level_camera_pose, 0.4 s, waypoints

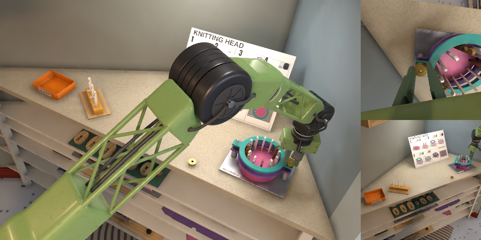R 410 919 755, 0 100 1, -99 0 14, 26. Camera 1004, 4 70 72, 100 -5 0
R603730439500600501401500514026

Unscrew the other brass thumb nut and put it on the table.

R603730438500600500413500451015
